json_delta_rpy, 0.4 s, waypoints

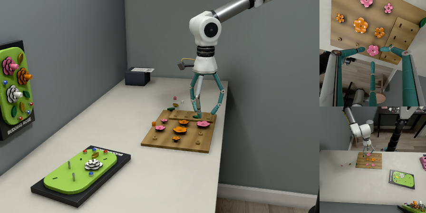R 374 -392 851, 0 0 -100, -18 -98 0, 56, tips 0 -35 200, 30 17 200, -30 17 200. Base. Camera 243 655 1260, 25 -90 -35, -96 -27 -1

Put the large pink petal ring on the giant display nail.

{"arm": {"position": {"x": -2.9, "y": -4.8, "z": -42.1}, "rotation": {"roll": -0.3, "pitch": -0.1, "yaw": 0.6}, "thumb": {"thumb_x": 0.0, "thumb_y": -0.4, "thumb_z": -0.1}, "index": {"index_x": 0.1, "index_y": 0.0, "index_z": -0.1}, "middle": {"middle_x": -0.1, "middle_y": 0.0, "middle_z": -0.1}}}
